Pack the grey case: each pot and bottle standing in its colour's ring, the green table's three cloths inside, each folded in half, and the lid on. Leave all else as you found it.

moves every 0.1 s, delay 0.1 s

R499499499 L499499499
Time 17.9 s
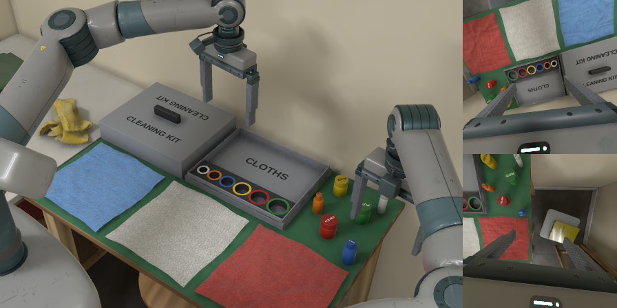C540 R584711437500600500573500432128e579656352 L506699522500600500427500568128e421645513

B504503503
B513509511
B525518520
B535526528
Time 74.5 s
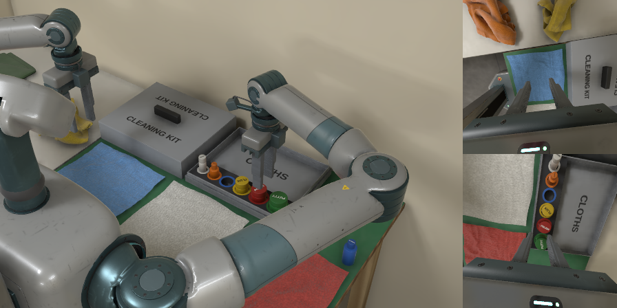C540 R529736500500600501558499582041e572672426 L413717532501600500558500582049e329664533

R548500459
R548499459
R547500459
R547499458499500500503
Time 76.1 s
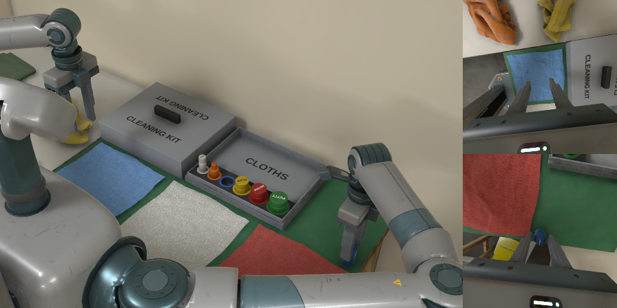C540 R576752460500600500557500582044e587681375 L413717532500600500558500582049e329665533

hold
hold
hold
hold
hold
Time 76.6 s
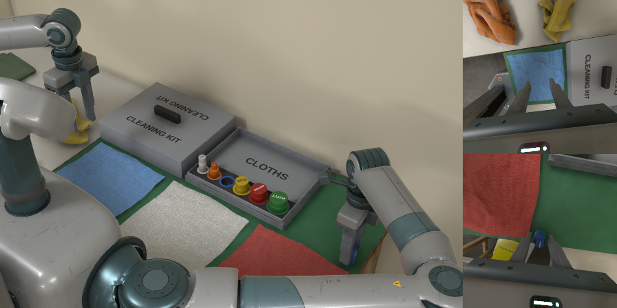C540 R576754460500600500558500582044e587682375 L413717532500600500558500582049e329665533

R500499500
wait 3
R499499500500500500495
hold
R499499499500500500495
hold
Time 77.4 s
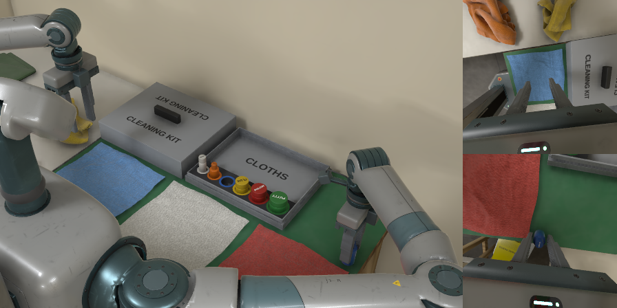C540 R576754460500600500558500582039e587682376 L413717532500600500558500582049e329665533

R500499499500500500495
hold
R500499499500500500495
hold
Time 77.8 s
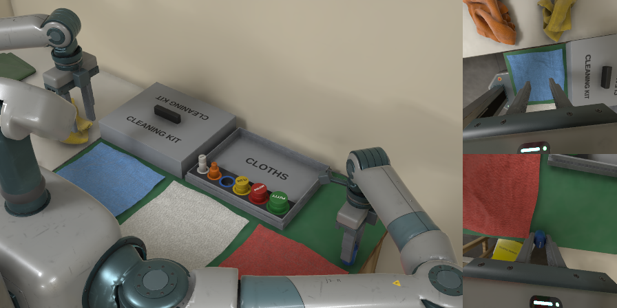C540 R576754460500600500558500582030e587682376 L413717532500600500558500582049e329665533

R499499499501500500495
R499499499501500500504
hold
R500499500500500500500
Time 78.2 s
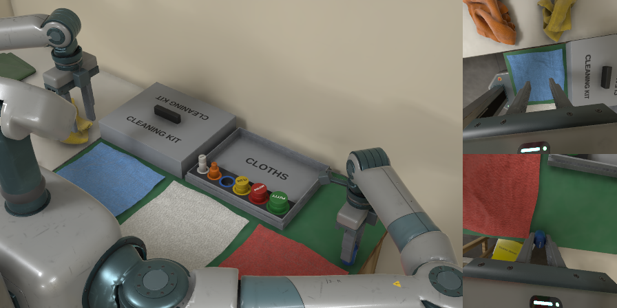C540 R576754460500600500558500582029e587682375 L413717532500600500558500582049e329665533

hold
hold
hold
R499492499
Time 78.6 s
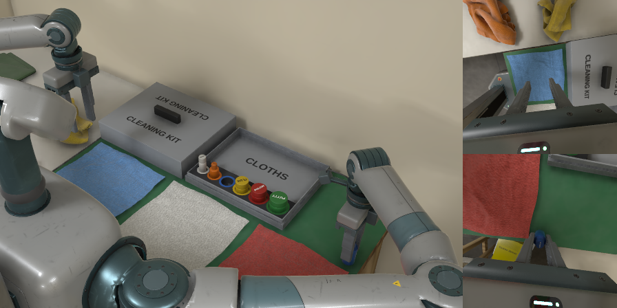C540 R576754460500600500558500582029e587682375 L413717532500600500558500582049e329665533

R499485499
R499474499
R499466499
R494458503
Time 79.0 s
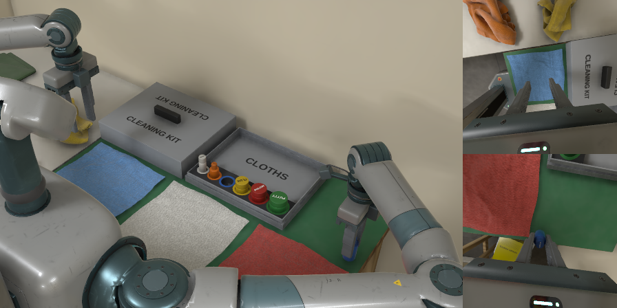C540 R576749460500600500558500582029e587680375 L413717532500600500558500582049e329665533

R488455509
R475464520
R465477529e496487539
R457490535e494491547
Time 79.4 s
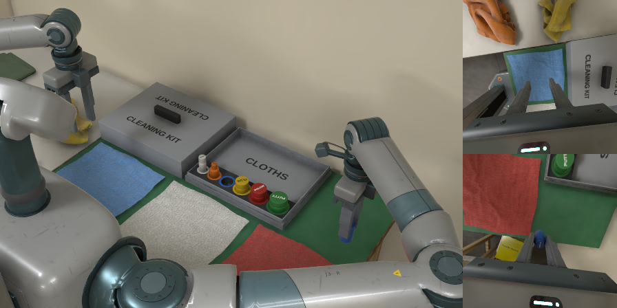C540 R571736464500600500558500582029e587675378 L413717532500600500558500582049e329665533

R455496538
R454499538
R454499538
R454499538
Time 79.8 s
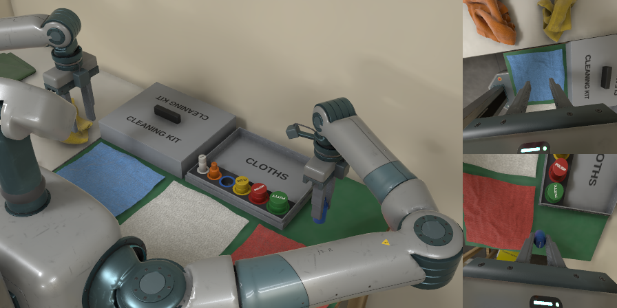C540 R557735476500600500558500582029e585673394 L413717532500600500558500582049e329665533

R454499539e483499553
R454499539e481496551
R454499538
R454499538
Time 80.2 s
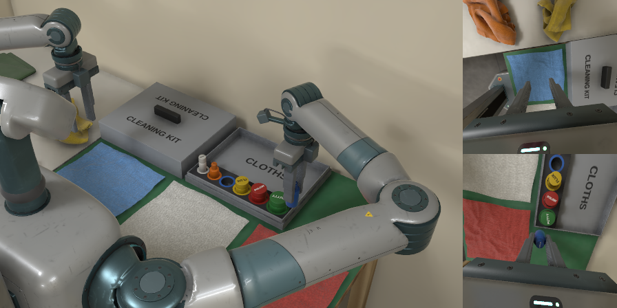C540 R542735489500600500558500582029e580672411 L413717532500600500558500582049e329665533

R454499538
R455499538
R455499538
R455499538
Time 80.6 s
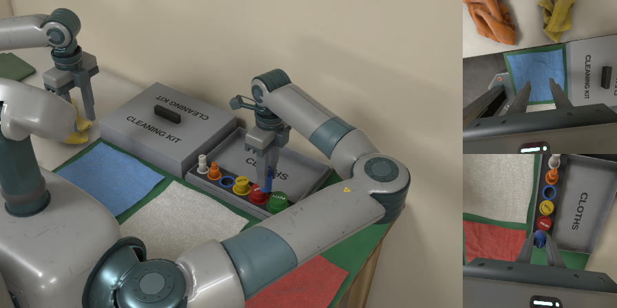C540 R527735502500600500558500582029e572672427 L413717532500600500558500582049e329665533

R455499538e464498547
R455502537e464499543
R457506535e463501541
R467516527
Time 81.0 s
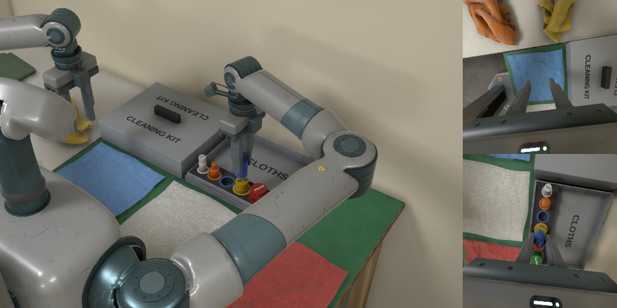C540 R512735515500600499558500582029e560671442 L413717533500600500558500582049e329665533

R478524518
R490527508
R496523502
R499514499
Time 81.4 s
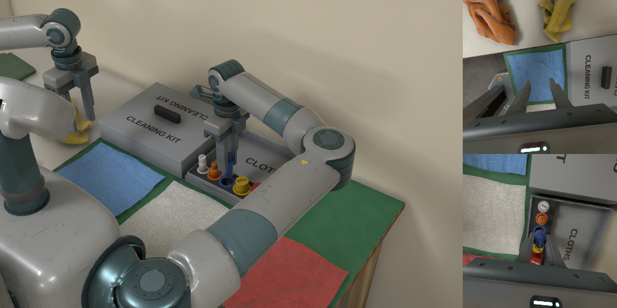C540 R505743521500600500558500582029e553675450 L413717533500600500558500582049e329665533

R500507499
R500501499
hold
hold
hold
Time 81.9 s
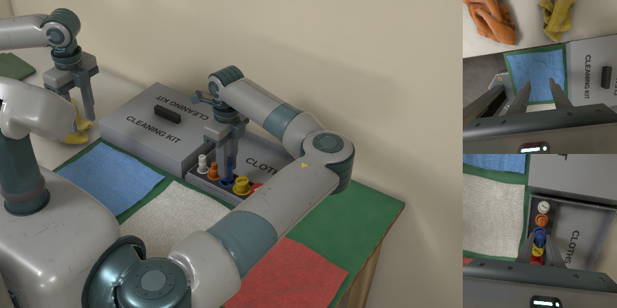C540 R505746521500600500558500582029e553677450 L413717532501600500558500582049e329665533

hold
hold
R501499498
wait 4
R501500498
R501502498
R501504498
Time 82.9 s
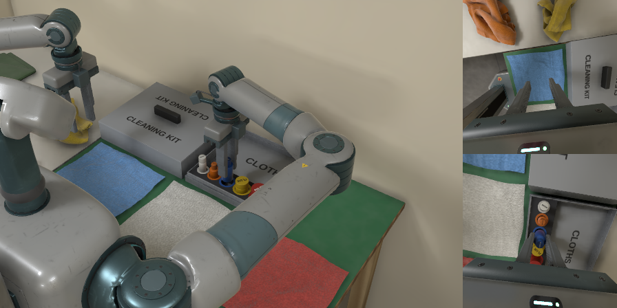C540 R505746521500600500558500582029e553677450 L413717532501600500558500582049e329665533

R501505499
R500506499
R500506499
R500506498
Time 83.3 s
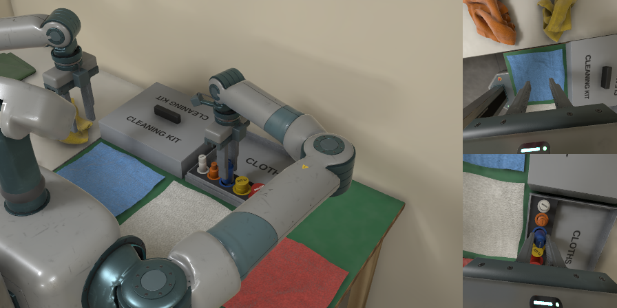C540 R505748521500600500558500582029e553678450 L413717532501600500558500582049e329665533

R500506498
R500506499
R500506499
R500506499
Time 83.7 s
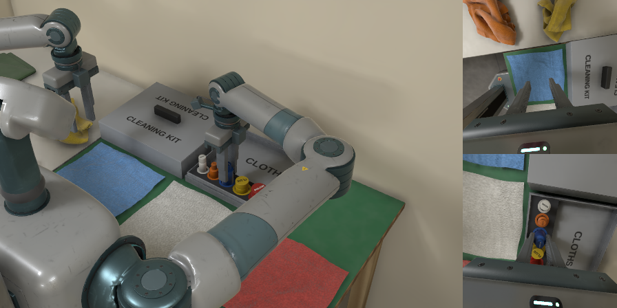C540 R505750521500600500558500582029e553680450 L413717532501600500558500582049e329665533

R500506499
R500506499
R500506499
hold
